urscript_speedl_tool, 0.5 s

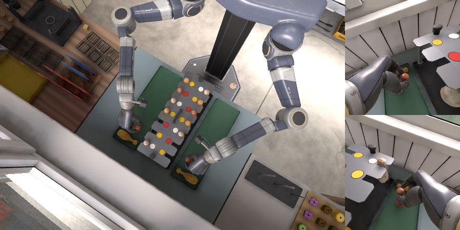R -175 1022 166, 33 92 -20, -52 0 -85, 9, tips 15 29 124, 16 63 125, 7 44 66, -9 41 59, -21 40 53. L 72 1038 7, -33 93 19, 50 0 86, 10, tips 15 -27 124, 15 -61 125, 7 -44 66, -10 -41 58, -21 -40 53. Base. Camera 1135, 0 98 22, 100 0 0

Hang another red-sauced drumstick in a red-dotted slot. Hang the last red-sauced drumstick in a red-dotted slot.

speedl(in_tool([0.097, -0.130, -0.088, 0.00, 0.37, 0.01]), a=5) # right
rq_move(255) # right
set_thumb([0.000, 0.000, 0.000]) # right
set_index([0.000, 0.000, 0.000]) # right
set_middle([0.000, 0.002, -0.003]) # right
set_ring([0.000, 0.000, 0.000]) # right
set_little([0.000, 0.000, 0.000]) # right
speedl(in_tool([0.121, 0.040, -0.102, -0.02, 0.37, 0.02]), a=5) # left
rq_move(255) # left
set_thumb([0.000, 0.000, 0.000]) # left
set_index([0.000, 0.000, 0.000]) # left
set_middle([0.000, 0.000, -0.003]) # left
set_ring([0.000, -0.002, -0.002]) # left
set_little([0.000, -0.002, -0.002]) # left
set_base([0.000, 0.000, 0.000])
